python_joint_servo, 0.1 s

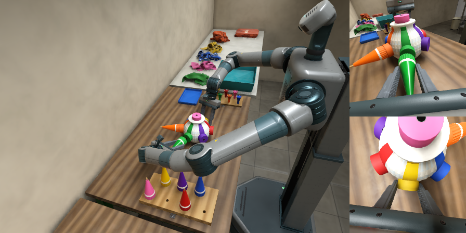R joints 70 37 -89 119 -114 73 15, 517 -79 66, 10 24 -97, 93 -38 0, 55. L joints 67 37 -94 56 -28 80 -113, 617 169 69, -33 -84 -42, -93 37 0, 45. Torso joints 754. Base. Camera 285 1012 930, 31 -75 -59, -94 -34 -5
right.servo_j([1.216, 0.645, -1.562, 2.070, -1.988, 1.269, 0.261])
right.gripper.move(0.055)
left.servo_j([1.176, 0.639, -1.649, 0.983, -0.497, 1.388, -1.974])
left.gripper.move(0.045)
torso.move(0.754)
base.move(0.000, 0.000, 0.000)

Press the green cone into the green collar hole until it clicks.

right.servo_j([1.218, 0.647, -1.560, 2.070, -1.987, 1.274, 0.268])
right.gripper.move(0.049)
left.servo_j([1.166, 0.662, -1.645, 1.032, -0.494, 1.354, -1.965])
left.gripper.move(0.043)
